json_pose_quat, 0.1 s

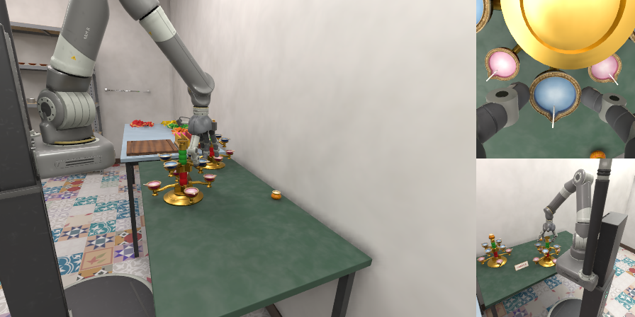R 458 -134 189, 1 2 -100, 86 51 2, 51, tips 0 -39 176, 30 95 176, 0 36 178, -30 95 176. Base. Camera -24 -896 455, 64 71 -28, 75 -66 5
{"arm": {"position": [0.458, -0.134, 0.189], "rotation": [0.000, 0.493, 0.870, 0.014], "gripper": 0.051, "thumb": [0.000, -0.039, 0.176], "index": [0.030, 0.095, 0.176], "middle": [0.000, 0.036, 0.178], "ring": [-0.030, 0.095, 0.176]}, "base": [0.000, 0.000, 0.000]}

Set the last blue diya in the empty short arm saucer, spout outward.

{"arm": {"gripper": 0.036, "thumb": [0.000, -0.038, 0.176], "middle": [0.000, 0.035, 0.178]}}
